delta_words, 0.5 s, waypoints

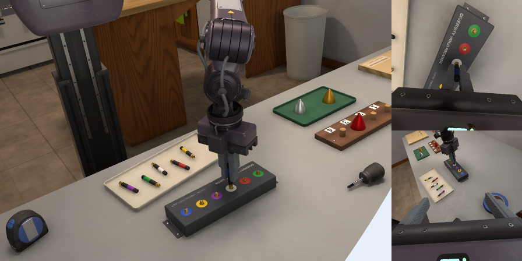R -414 308 589, 83 52 18, 14 11 -98, 110. L 17 513 694, 0 100 0, 82 0 -57, 9. Camera 1383, -5 50 86, 99 11 0

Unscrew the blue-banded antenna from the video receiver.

R right 0 tipaway 0 L left 1 ccw 62 close 9
